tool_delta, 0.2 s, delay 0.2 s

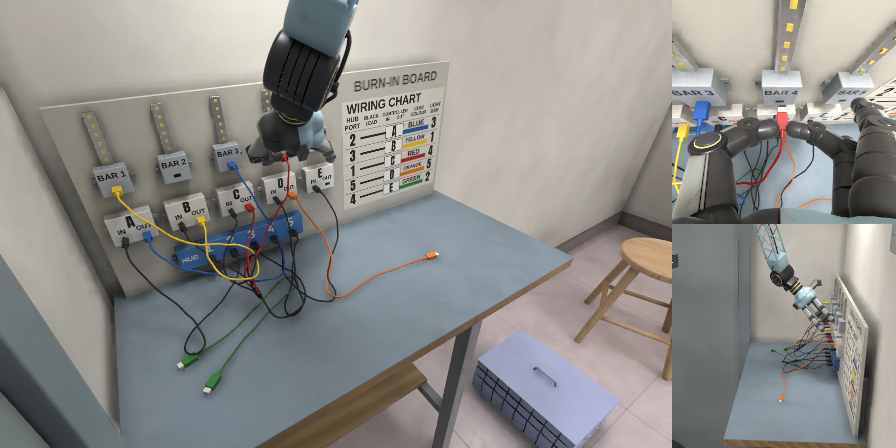R -116 241 688, -25 66 71, 91 -10 41, 7, tips 0 -18 159, 30 96 176, 0 12 161, -30 95 176. Camera 505, -2 51 86, 100 3 0

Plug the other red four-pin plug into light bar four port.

R501499503502497502493t500513492i500499501m500483489r500499500
